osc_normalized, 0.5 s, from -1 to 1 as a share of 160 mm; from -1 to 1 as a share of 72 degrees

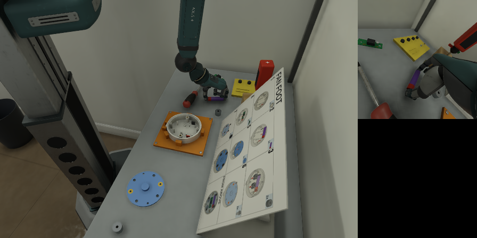R 514 -26 16, 5 13 -99, 96 -28 1, 40, tips 15 10 124, 15 85 125, 6 45 63. Base. Camera 248 -704 632, 11 69 -71, 98 -21 -5

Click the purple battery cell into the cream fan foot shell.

[-0.001, 0.017, -0.001, -0.313, -0.011, 0.421, 0.49, 0.000, 0.000, 0.000, 0.000, 0.000, 0.000, 0.000, 0.000, 0.000, 0.000, 0.000, 0.000]
